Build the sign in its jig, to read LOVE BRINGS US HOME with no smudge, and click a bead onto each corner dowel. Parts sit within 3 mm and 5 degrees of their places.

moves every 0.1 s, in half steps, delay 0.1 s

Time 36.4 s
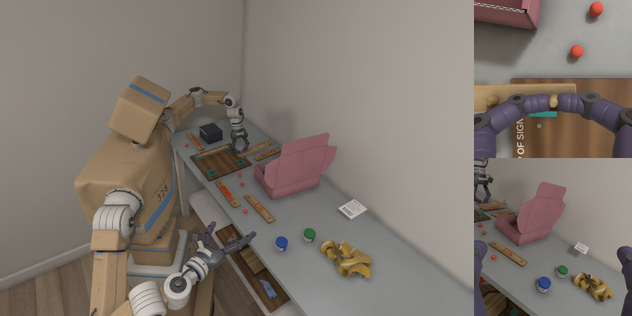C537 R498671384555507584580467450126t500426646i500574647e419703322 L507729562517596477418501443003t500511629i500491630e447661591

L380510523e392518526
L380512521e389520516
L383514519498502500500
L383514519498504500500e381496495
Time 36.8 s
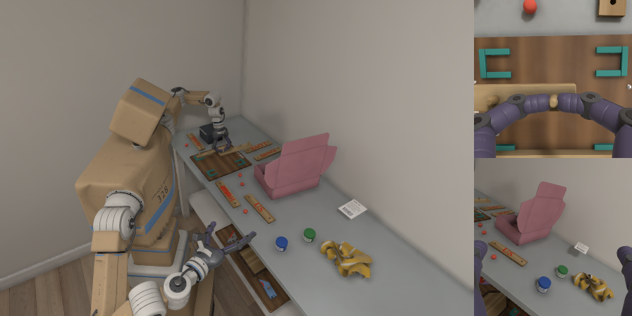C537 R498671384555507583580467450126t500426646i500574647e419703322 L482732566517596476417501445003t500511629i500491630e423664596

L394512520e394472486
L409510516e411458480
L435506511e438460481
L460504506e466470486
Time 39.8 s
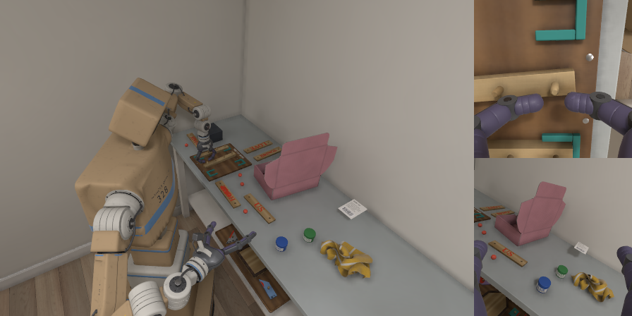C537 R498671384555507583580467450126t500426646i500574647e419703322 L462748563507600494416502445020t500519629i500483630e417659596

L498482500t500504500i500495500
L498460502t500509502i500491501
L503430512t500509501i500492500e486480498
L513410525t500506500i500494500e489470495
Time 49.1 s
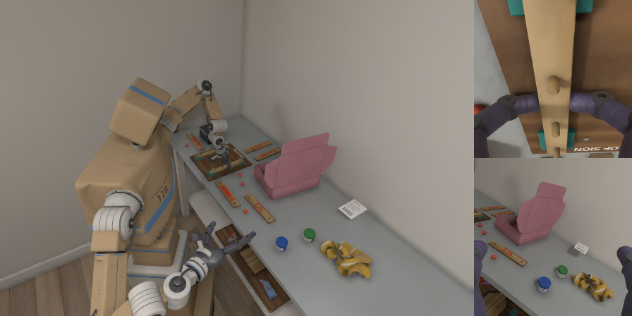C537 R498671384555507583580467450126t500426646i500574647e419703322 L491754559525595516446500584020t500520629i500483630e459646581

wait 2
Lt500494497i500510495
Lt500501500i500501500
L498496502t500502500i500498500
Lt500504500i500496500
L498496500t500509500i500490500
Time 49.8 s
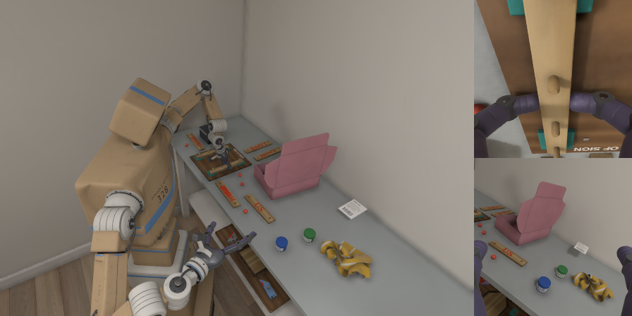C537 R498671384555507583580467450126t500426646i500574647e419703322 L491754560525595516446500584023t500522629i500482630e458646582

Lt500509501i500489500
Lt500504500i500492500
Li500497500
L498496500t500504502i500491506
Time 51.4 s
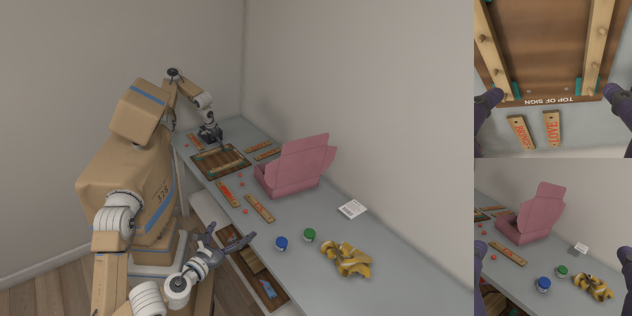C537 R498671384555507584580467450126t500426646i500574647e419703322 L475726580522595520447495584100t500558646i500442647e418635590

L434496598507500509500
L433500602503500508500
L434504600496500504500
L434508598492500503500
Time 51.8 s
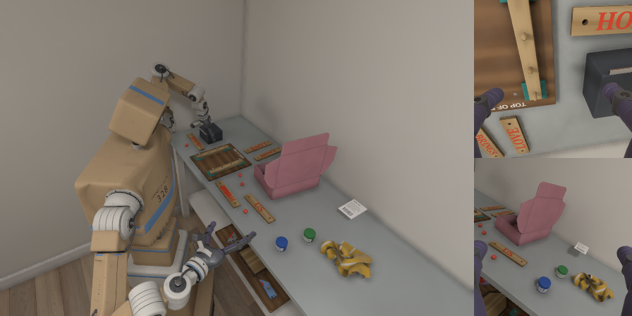C537 R498671384555507584580467450126t500426646i500574647e419703322 L462725602517596524447488584100t500558646i500442647e403630586

L434512600488502501500
L441518589488502499500
L448522578488502497500
L463524552492502497500
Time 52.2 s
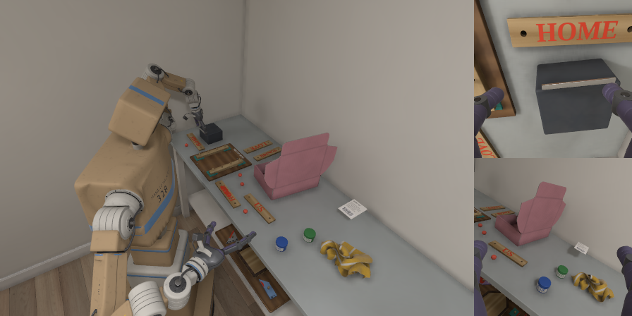C537 R498671384555507583580467450126t500426646i500574647e419703322 L448729623516597515448496585100t500558646i500442647e397632585

L479522528
L491512511500500500500
L496502500
hold
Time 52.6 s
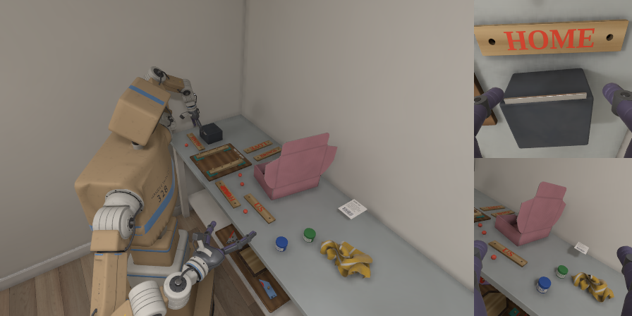C537 R498671385555507583580467450126t500426646i500574647e419703322 L443734631518598510449500586100t500558646i500442647e398636587

hold
hold
hold
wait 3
L500508498
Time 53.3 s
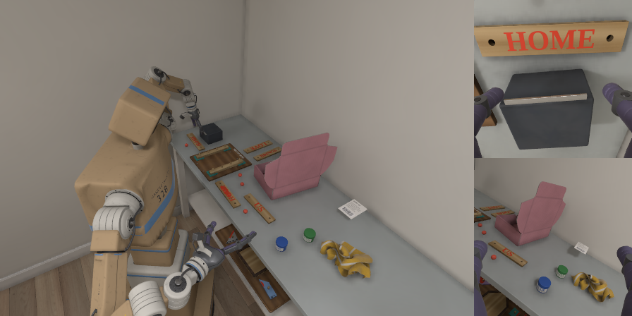C537 R498671384555507583580467450126t500426646i500574647e419703322 L443734630518598511449500586100t500558646i500442647e398636587

L502524498
L504542500
L504554502
L504552502
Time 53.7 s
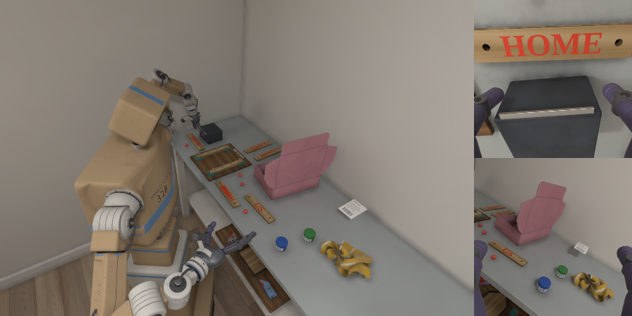C537 R498671384555507583580467450126t500426646i500574647e419703322 L444741630518598510449500586100t500558646i500442647e399639589

L504546502
L500534502
L500528500
L500518500
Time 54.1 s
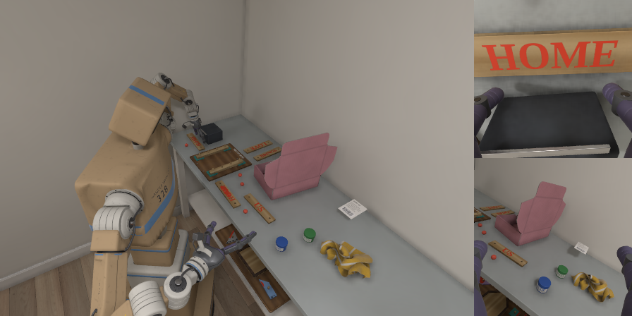C537 R498671385555507583580467450126t500426646i500574647e419703322 L445751631518598510449500586100t500558646i500442647e403645592

L500510498
L491502495
L483498490
L474496485
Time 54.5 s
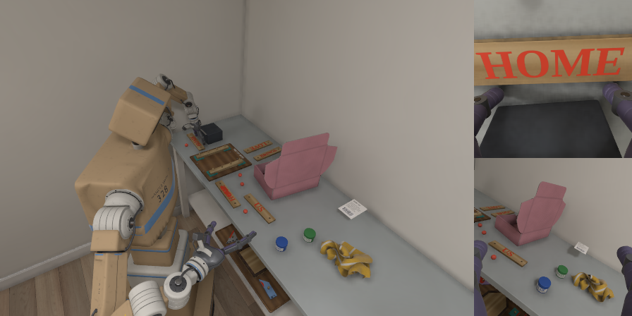C537 R498671385555507583580467450126t500426646i500574647e419703322 L444753630518598510449500586100t500558646i500442647e403647593

L470498481
L474498483
L478496486
L491488495
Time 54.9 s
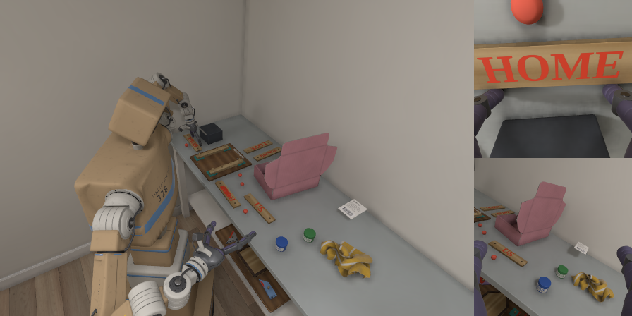C537 R498671384555507583580467450126t500426646i500574647e419703322 L439753627518598511449500586100t500558646i500442647e399645591

L498478500
L498456498
L496440496
L496456496
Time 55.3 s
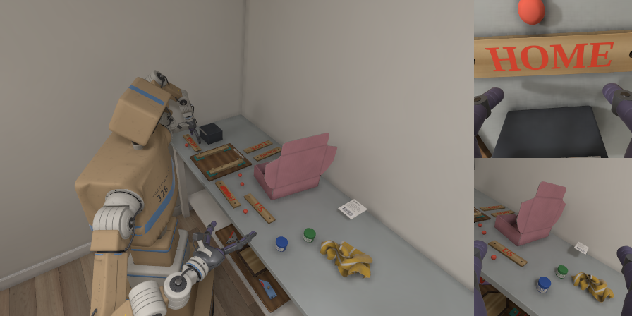C537 R498671385555507583580467450126t500426646i500574647e419703322 L438747627518598511449500586100t500558646i500442647e397641589

L498484498
hold
hold
hold
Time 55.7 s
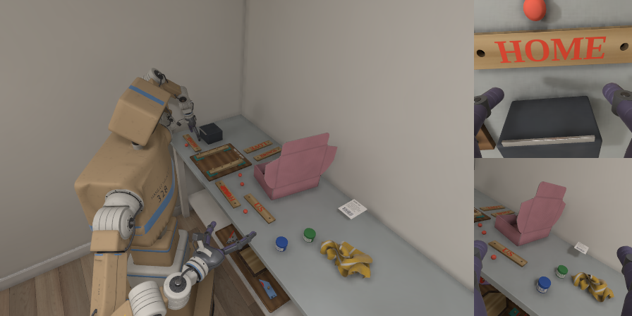C537 R498671384555507583580467450126t500426646i500574647e419703322 L438743627518598511449500586100t500558646i500442647e396638588

hold
L496478498t500487500i500512500
L496454496
L494430487502500500500i500512500
L494418479t500495500i500512492
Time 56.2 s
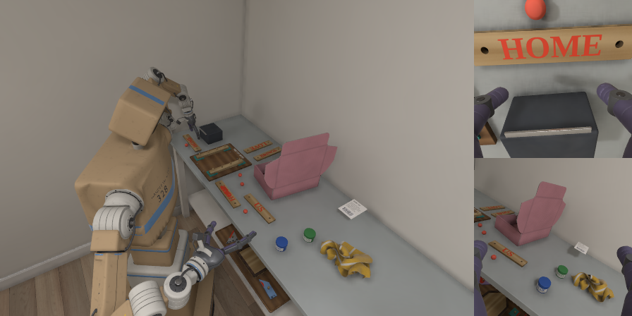C537 R498671385555507583580467450126t500426646i500574647e419703322 L437739627518598511449500586083t500549646i500450647e395635586

L495434476t500498499i500512488
L498458480498502498500t500497497i500511486
L497480490t500494492i500504493
L498494496498500500500t500491489i500503495
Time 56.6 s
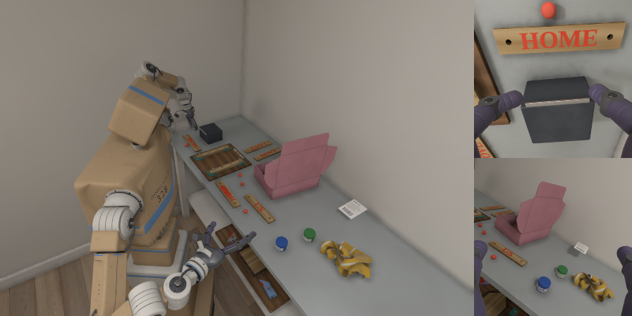C537 R498671384555507583580467450126t500426646i500574647e419703322 L437725622518598511449499586062t500544645i500465636e391627580

Lt500491491i500501500
L500498500t500493500i500507498
Lt500503503i500500499
R498490498 L498490500t500501498
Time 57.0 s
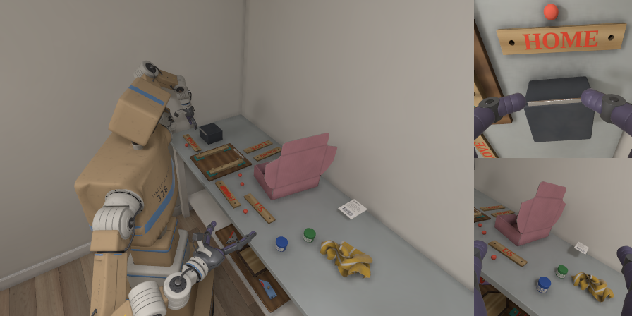C537 R498671384555507583580467450126t500426646i500574647e419703322 L437725622518598510449500586049t500534635i500468632e391626579

R498478498e498480498 L498480500t500499494i500499499e494488501
R496466498e496464498 L498466498t500497493i500498500e494472503
R496456500e496456498 L498454498i500499500e496458500
R498448500e502452496 L498448498e500452496
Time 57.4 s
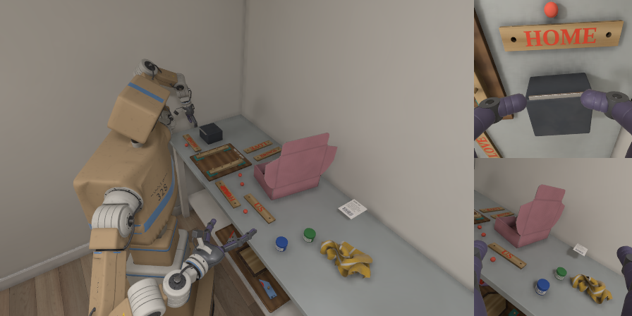C537 R498667384555507583580467450126t500426646i500574647e419699321 L437721622518598511449500586048t500533632i500469631e391623579

R498450498e502454498 L498450500e500454498
R498454498e500456498 L498454500e498458500
R498454498e498456500 L498456500e498458500
R498456498e498458500 L498456498e500458500
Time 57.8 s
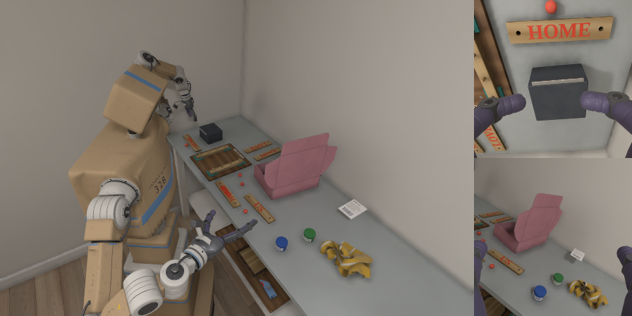C537 R498657384555507583580467450126t500426646i500574647e419689321 L437710622518598511449500586049t500533631i500468631e391613579

R498460500e498462500 L498458498e500460500
R498460500e498460500 L498458500e500460500
R498460498e498460500 L498460500e500460502
R498458498e500458500 L498458498e500458500
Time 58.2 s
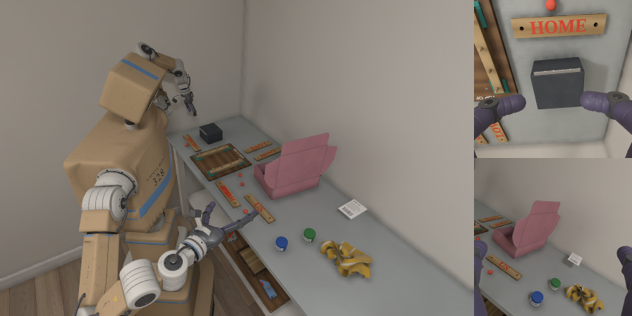C537 R498648384555507583580467450126t500426646i500574647e419680321 L437701622518598511449500586049t500533631i500468631e390604579

R498460500e498460500 L498460498e500460500
R498458500e498460500 L498458500e500460500
R498464498e496464502 L498462500e500462502
R498476498e494472505 L500474498e501470506
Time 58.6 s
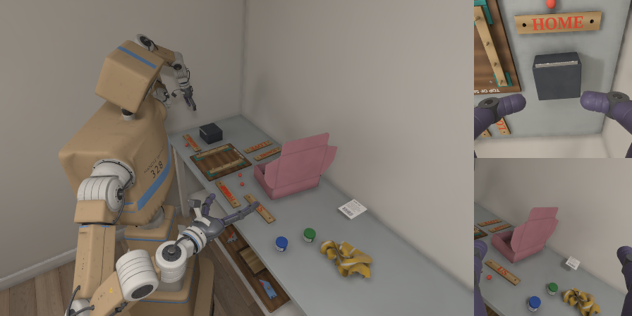C537 R498639384555507583580467450126t500426646i500574647e419671320 L437693622518598511449500586049t500533631i500468631e391595579

Le500486504
hold
hold
R498494498
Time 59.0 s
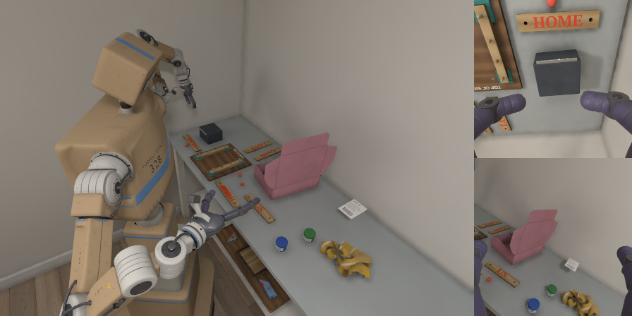C537 R498637384555507583580467450126t500426646i500574647e418667321 L437690622518598510449500586049t500533631i500468631e391592580

hold
B499501499
B495505492
B487513480
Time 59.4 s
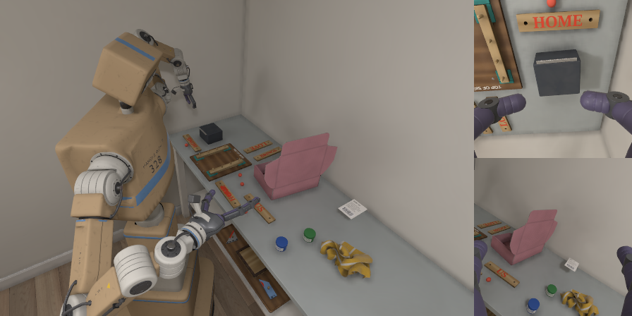C537 R498636384555507583580467450126t500426646i500574647e418667321 L437690622518598510449500586049t500533631i500468631e391592580

B479522468
B473528458
B470531453
B470531453
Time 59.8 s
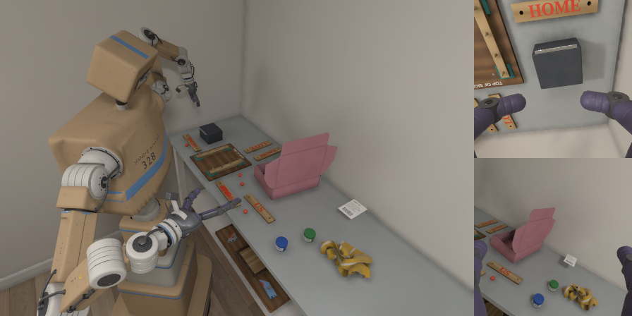C537 R483636385562507578575467443126t500426646i500574647e398667330 L444690627519598509457500590049t500533631i500468631e394592590

B473528458
B479522468
B488513481
hold
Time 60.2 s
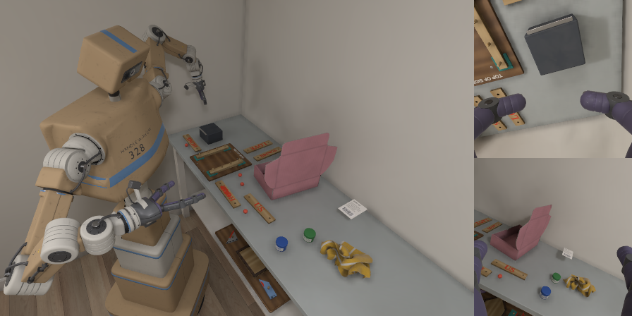C537 R464636390571507570568467434126t500426646i500574647e372667345 L454690635520598506469500595049t500533631i500468631e401592604

hold
hold
hold
L496500504
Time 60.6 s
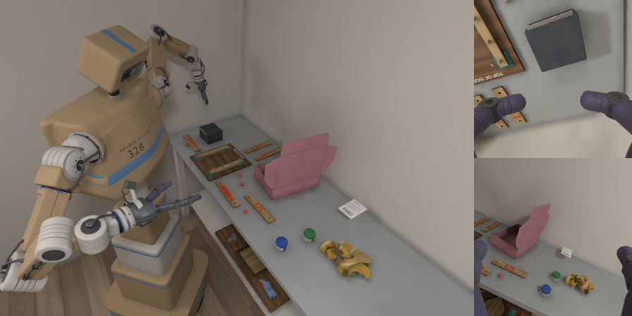C537 R463636389572507569567468433126t500426646i500574647e370667346 L456690635520598506470500595049t500533631i500468631e402591605

hold
hold
hold
L495508490504506502500
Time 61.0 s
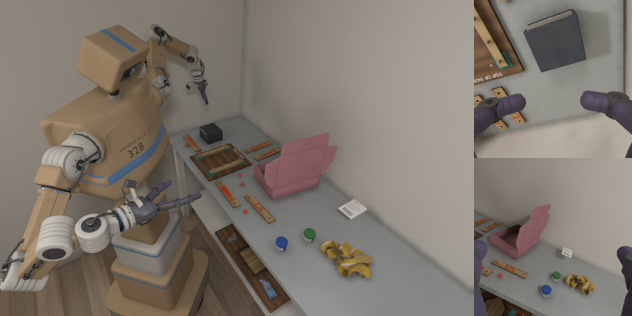C537 R463636390572507569567467433126t500426646i500574647e370667346 L456690635520598506470500595049t500533631i500468631e402592605

L488524481511512505500
L483542470519526512500
L478554460526540517500
L477558456526550521500
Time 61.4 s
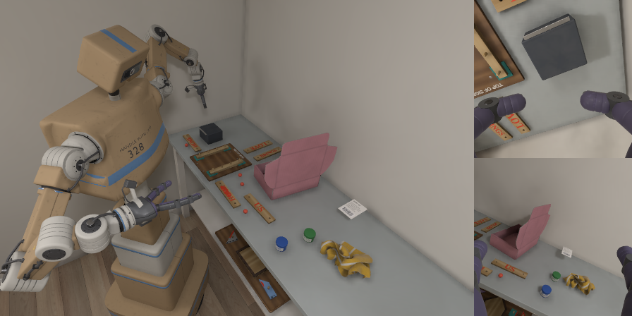C537 R463636390572507569567467433126t500426646i500574647e370667346 L454695632516598512480491598049t500533631i500468631e403592605

L477556458523556522500
L478556460519562522500
L478556462513562525500
L476554462509560527500
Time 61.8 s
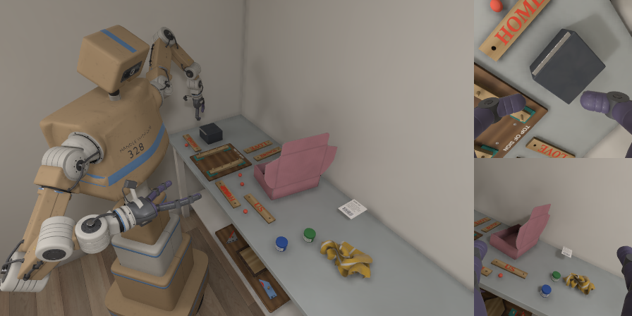C537 R463636390572507569567467433126t500426646i500574647e370667346 L449709623508597525525474593049t500533631i500468631e412596608

L478554462507558531500
L480556462506554538500
L482556464505550542500
L482556468504540540500
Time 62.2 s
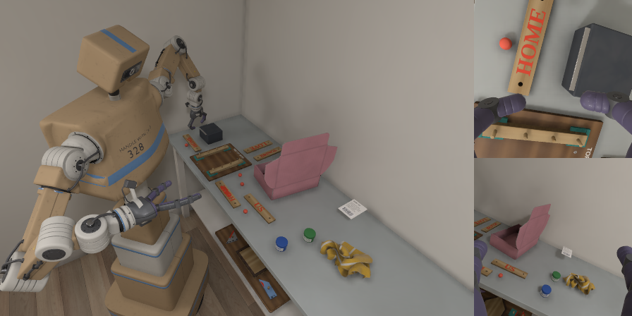C537 R463636390572507569567467433126t500426646i500574647e370667346 L444721615497596529568481571049t500533631i500468631e425607613

L485556473506530536500
L490544483505518524500
L493530493503508512500
L494514497
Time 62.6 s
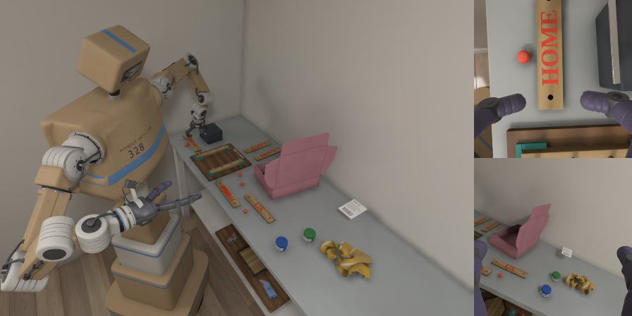C537 R463636390572507569567467433126t500426646i500574647e370667346 L441733609480592534585499552049t500533631i500468631e437628614

hold
hold
L500498500
L500500500
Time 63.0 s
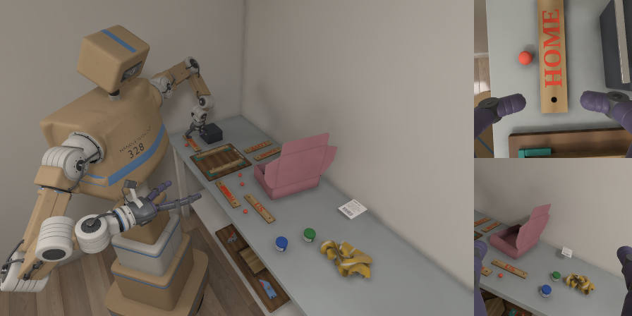C537 R463636390572507569567467433126t500426646i500574647e370667346 L441735609479591535586500551049t500533631i500468631e438631613

L498510504
L495526507
L491548509
L489562511
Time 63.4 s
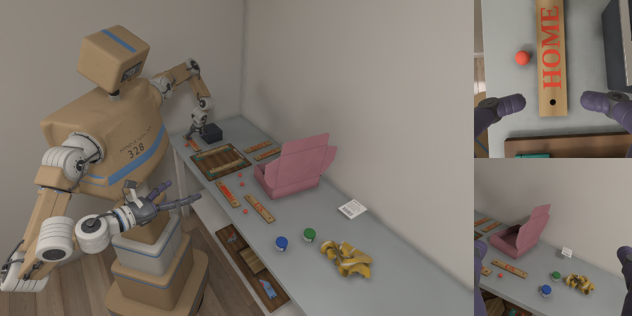C537 R463636390572507569567467433126t500426646i500574647e370667346 L441740610479591535586500552049t500533631i500468631e438632613

L489560511
L491552511
L493540509
L494532505
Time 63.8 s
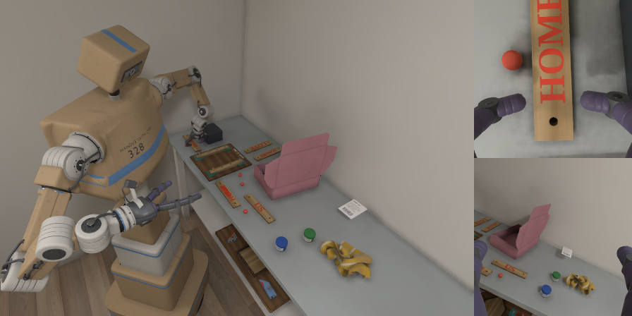C537 R463636390572507569567467433126t500426646i500574647e370667346 L439753612478591535586500552049t500533631i500468631e439641612

L496520502
L496510502
hold
L498500500
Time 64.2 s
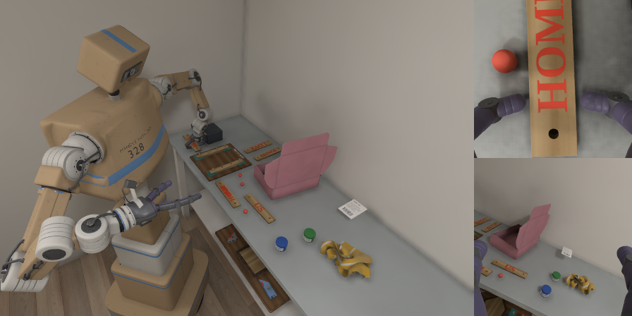C537 R463636390572507569567467433126t500426646i500574647e370667346 L438757613479591535586500552049t500533631i500468631e439645611

hold
hold
Lt500496499i500505499
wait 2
Lt500495500i500505500
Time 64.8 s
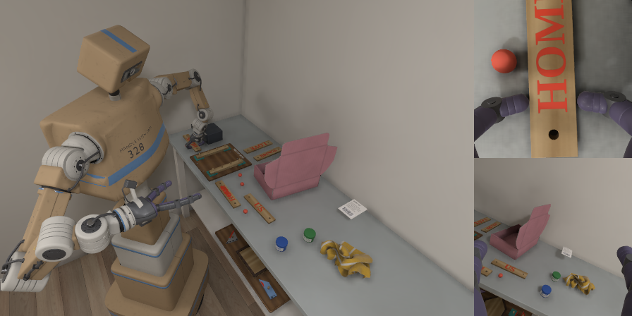C537 R463636390572507569567467433126t500426646i500574647e370667346 L438757613479591535586500552042t500529630i500471631e439645611

Lt500494500i500505500
Lt500499500i500501500
Lt500495498i500508497
Lt500490495i500517492
Lt500487494i500521489
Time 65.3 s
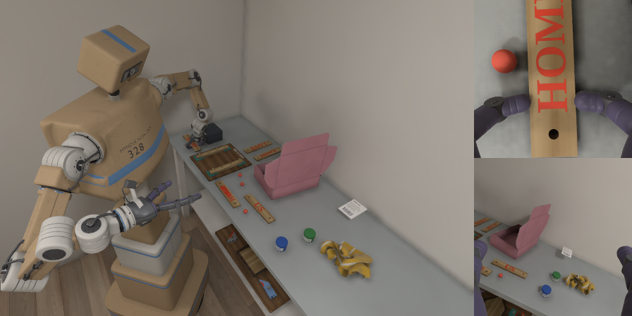C537 R463636390572507569567467433126t500426646i500574647e370667346 L438757613479591535586500552038t500527630i500473631e439645611

Li500520490
Lt500487494i500520491
hold
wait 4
L498500502
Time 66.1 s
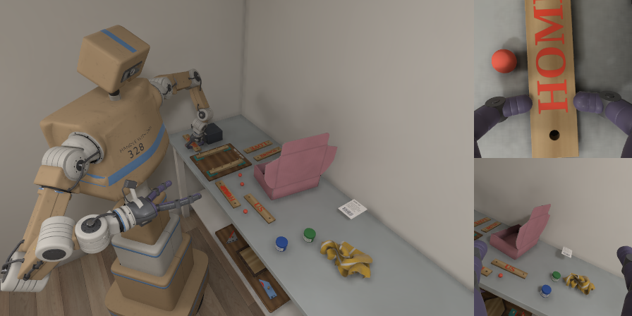C537 R463636390572507569567467433126t500426646i500574647e370667346 L438757613479591535586500552036t500526630i500474629e439645611

hold
hold
L498486500
L498472500
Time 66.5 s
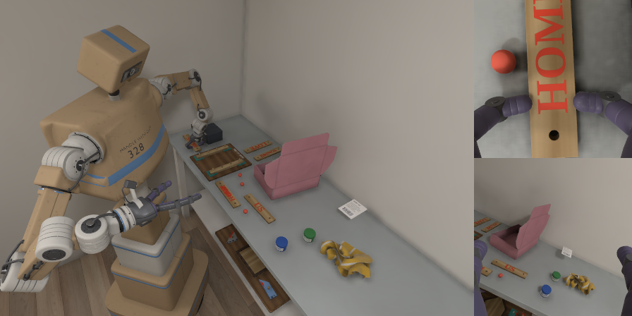C537 R463636390572507569567467433126t500426646i500574647e370667346 L438757613479591535586500552036t500526630i500474629e439645611

L496456498
L491440495
L489428495
L489422495
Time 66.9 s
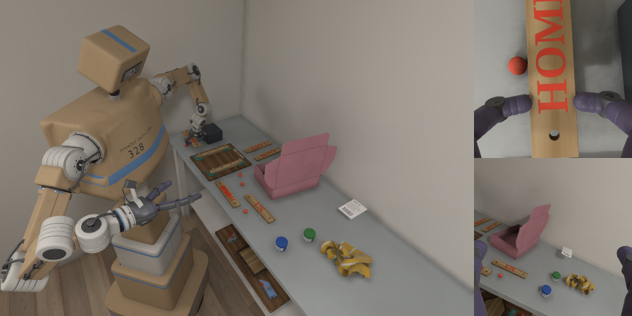C537 R463636390572507569567467433126t500426646i500574647e370667346 L438746612479591535586500551036t500526630i500474629e438638613

L489430495
L491440495
L494464499
hold
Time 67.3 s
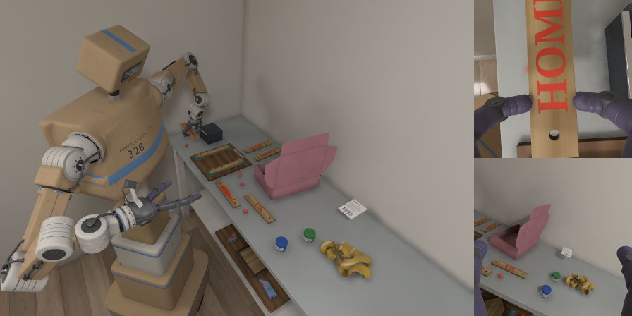C537 R463636390572507569567467433126t500426646i500574647e370667346 L436733611479591535586500551036t500526630i500474629e436625614

hold
hold
L505496491500490500500
L512494481500478500500
